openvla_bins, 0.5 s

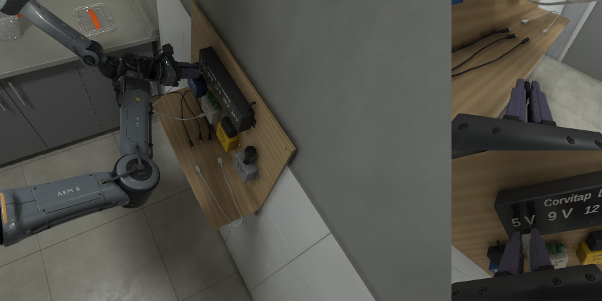R -99 -257 1010, 79 -13 60, 45 79 -41, 16. L -301 -162 1225, 64 74 19, -62 64 -45, 10. Base. Camera 1055, 10 -50 -86

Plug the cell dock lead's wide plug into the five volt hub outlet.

137 124 129 128 128 128 0 128 128 128 128 128 128 0 128 128 128
